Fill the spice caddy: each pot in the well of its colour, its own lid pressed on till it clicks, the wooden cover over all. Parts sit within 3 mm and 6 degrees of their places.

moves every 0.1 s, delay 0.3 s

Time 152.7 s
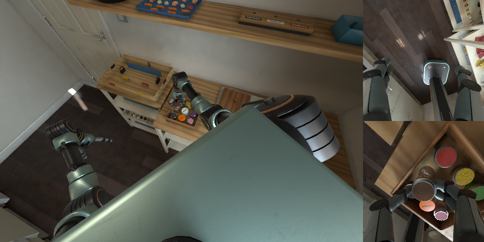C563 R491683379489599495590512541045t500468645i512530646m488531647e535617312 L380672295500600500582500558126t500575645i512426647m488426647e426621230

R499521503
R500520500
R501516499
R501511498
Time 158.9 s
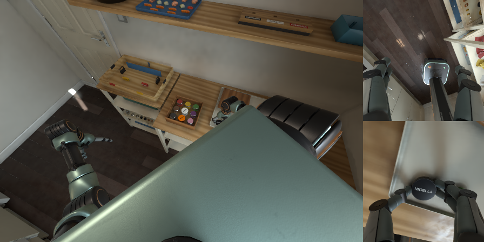C563 R571703354501600501600499506047t500467645i512530646m488532647e600605290 L380672296500600500582500558126t500575645i512426647m488426647e426621231

R483460500500498500500
R470462501500496500500
R460473502500495500500
R452482504500494500500
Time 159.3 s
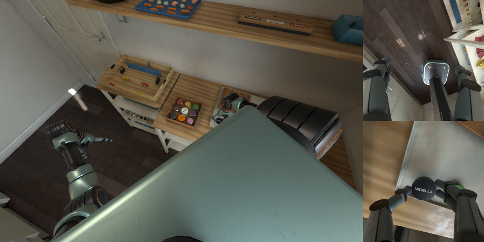C563 R569694354501600501600499507046t500468645i512530646m488532647e604600292 L380671296500600500582500558126t500575645i512426647m488426647e426621231

R450491504499494500500
R447496504499494500500
R448498504500494500500
R448499503501494500500
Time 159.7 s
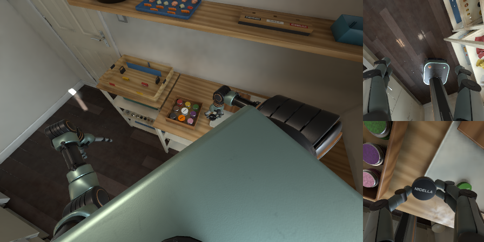C563 R551684355501600501599499515046t500468645i512530646m488532647e601602294 L380671296500600500582500558126t500575645i512426647m488426647e426621231

R449499503500494500500
R450499503500494500500
R450499504500494500500
R449500504500494500500
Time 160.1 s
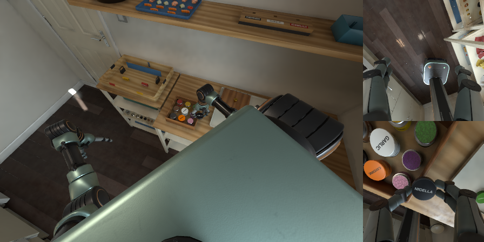C563 R529684357501600500597499524046t500468645i512530646m488532647e578620292 L380671296500600500582500558126t500575645i512426647m488426647e426621231

R449500504501495500500
R449501503501495500500
R452503503500494500500
R459505503500495500500
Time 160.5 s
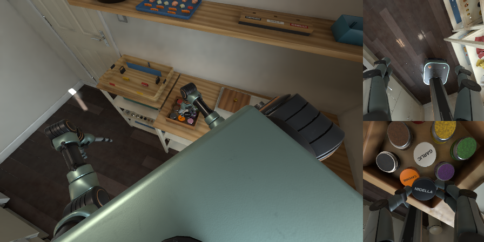C563 R507684360501600500595499532046t500468645i512530646m488532647e554626293 L380671296500600500582500558126t500575645i512426647m488426647e426621231

R471505502501496500500
R485503500
hold
hold
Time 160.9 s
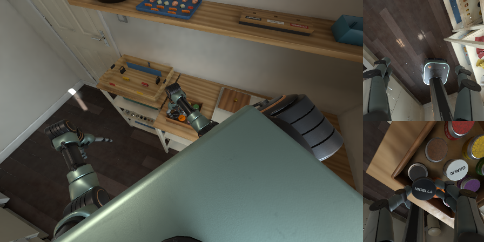C563 R488686361501600500592499539046t500468645i512530646m488532647e534625295 L380672295500600500582500558126t500575645i512426647m488426647e427621231

hold
hold
hold
R498503507t500511498i500493499m500491499
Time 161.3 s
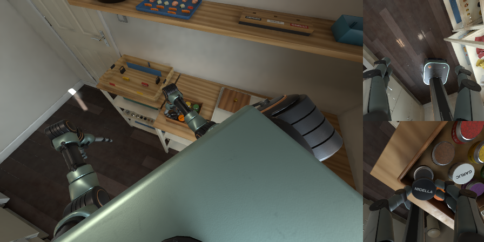C563 R485686361501600501591499541046t500468645i512530646m488532647e530624295 L380671295500600500582500558126t500575645i512426647m488426647e426621231

R496506513t500514497i500490498m500488498
R497509511t500514496i500489498
R500511505t500515496i500489498m500487497
R501510501
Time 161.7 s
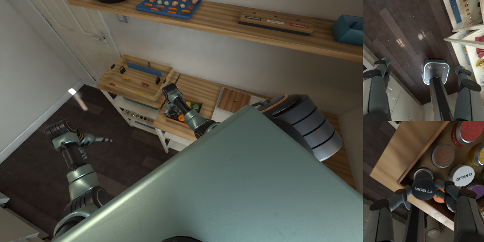C563 R485688364501600501591499541046t500468645i512530646m488532647e529624297 L380672296500600500582500558126t500575645i512426647m488426647e426621231

R500508499
R500507498
R500506499
R501508499
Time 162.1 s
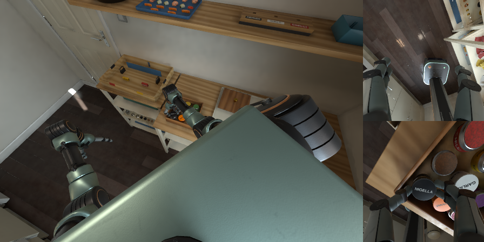C563 R484692366501600501591499541045t500469645i512530646m488532647e528622300 L380672295500600500582500558126t500575645i512426647m488426647e426621230

R501508499
hold
R502506499
hold
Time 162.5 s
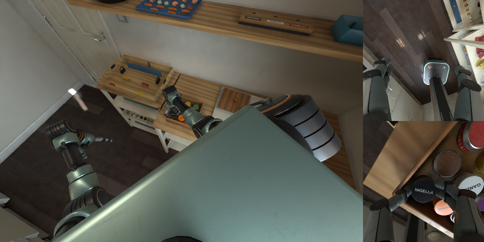C563 R484695366501600501591499541044t500469645i512530647m488532646e527622301 L380672296500600500582500558126t500575645i512426647m488426647e426621231

hold
R501490499
R501476498
R503475492500501500500
R507483484
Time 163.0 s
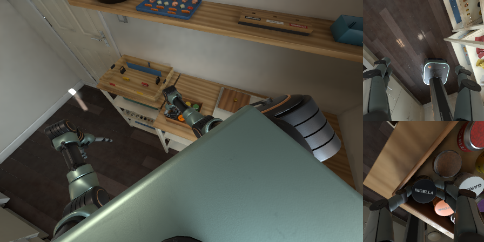C563 R483695367501600501591499541044t500470645i512530647m488532646e527621302 L380672296500600500582500558126t500575645i512426647m488426647e426621232

R506491487
hold
R500499499
hold
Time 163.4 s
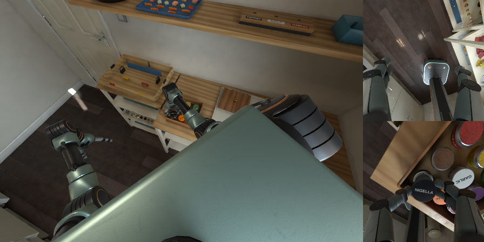C563 R485687363501600501592499540044t500469645i512530647m488532646e530624296 L380672295500600500582500558126t500575645i512426647m488426647e427621230

R500500500499500500500
hold
R501498498501500499500
R501498498504500499500
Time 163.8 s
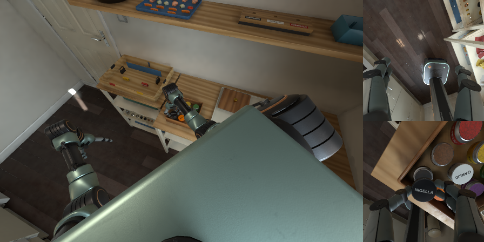C563 R485686362501600501592499540044t500469645i512530647m488532646e530624296 L380672296500600500582500558126t500575645i512426647m488426647e426621231

R500498498506500498500
R500498498508500497500
R500498498509500497500
R500499498507500497500
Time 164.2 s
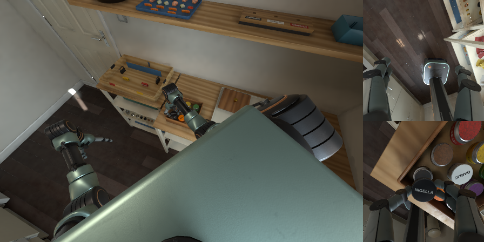C563 R485686362502600502592497540044t500469645i512530647m488532646e530624295 L380671295500600500582500558126t500575645i512426647m488426647e426621231

R500499499504500498500
hold
R501499499501500500500
hold
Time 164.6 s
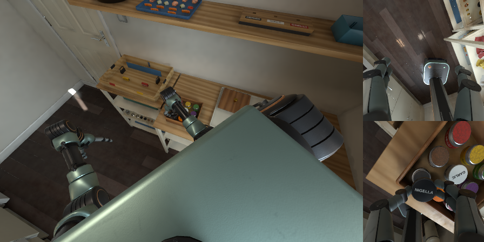C563 R485686362506599513591489539044t500469645i512530647m488532646e528626289 L380672296500600500582500558126t500575645i512426647m488426647e426621231

hold
R497504504
R495509509500499500500
R496512508t500513497i500488497
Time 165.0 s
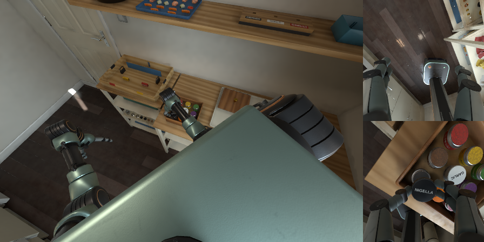C563 R485686362507599515591488539044t500469645i512530647m488532646e528626288 L380672295500600500582500558126t500575645i512426647m488426647e426621231

R498512503
R500510500
R501507499
R501507499
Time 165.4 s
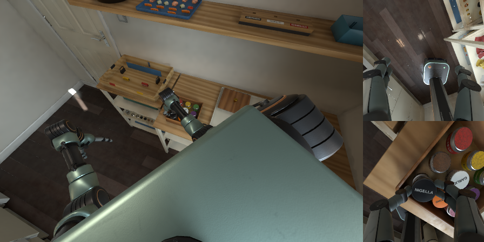C563 R484689365507599515591488540044t500469645i512529647m488532646e526625291 L380672296500600500582500558126t500575645i512426647m488426647e426621231

R500507499
R500507500
R500507499
hold
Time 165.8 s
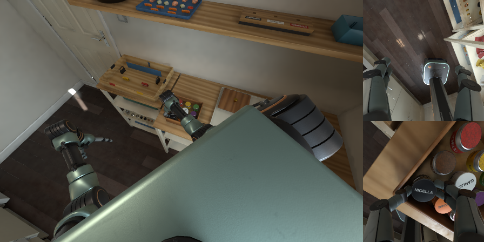C563 R483694365507599515591488540044t500469645i512529646m488532646e526625292 L380671295500600500582500558126t500575645i512426647m488426647e426621231

R499504499
hold
R499504499500500499500
R500501499
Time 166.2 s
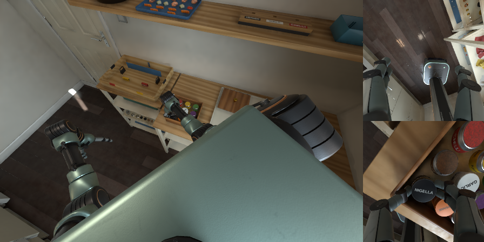C563 R483695366506599515591488540044t500469645i512529646m488532646e525624293 L380671296500600500582500558126t500575645i512426647m488426647e426621231

R500490499
R500478498499501499500
R502474495496500501500
R506479491492500503500
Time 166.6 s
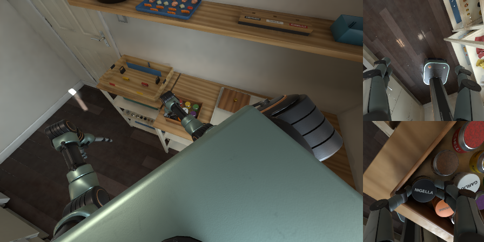C563 R483695365506599515591489540044t500469645i512529646m488532646e526624293 L380672296500600500582500558126t500575645i512426647m488426647e426621231

R507489492490501503500
R505496494491501502500
R503499497495500501500
R500499498498500501500
